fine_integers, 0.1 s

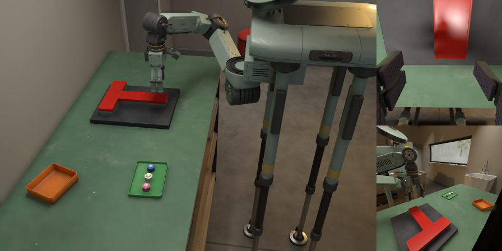R 550 -29 140, -1 0 -100, 1 -100 0, 85. Base. Camera 217 1263 943, 13 -78 -61, -99 -16 -1
54997,-2914,14050,-31384,-148,110,8532,0,0,0

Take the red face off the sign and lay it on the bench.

57488,-5306,13129,-31417,-133,-70,8589,-8,-8,-2
